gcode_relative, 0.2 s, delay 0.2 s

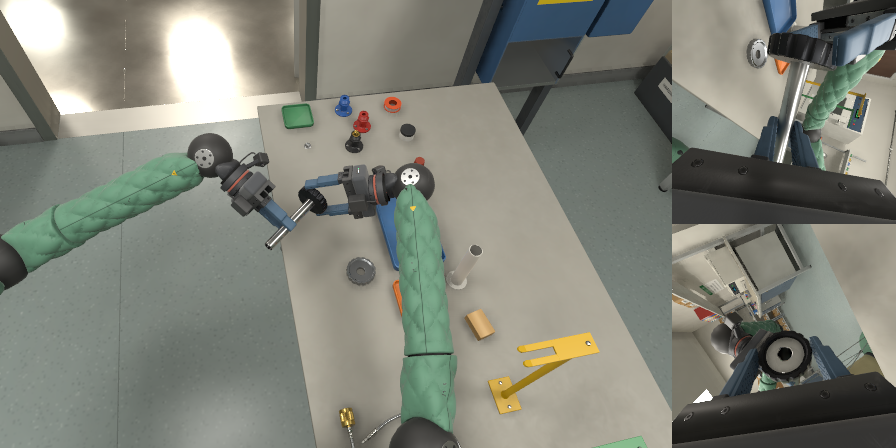R 857 -183 984, -31 89 -34, -10 -39 -92, 69. L 767 -154 984, -18 -87 -45, -12 -44 89, 19. Camera 297 -382 1837, 51 14 -85, 36 -93 7

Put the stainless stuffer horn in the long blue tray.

T1 G91 G1 X1.1 Y-0.6 Z-0.1 A0.1 B0.3 C0.1 S85.9
T2 G91 G1 X0.0 Y0.0 Z0.0 A0.0 B0.0 C0.0 S0.0
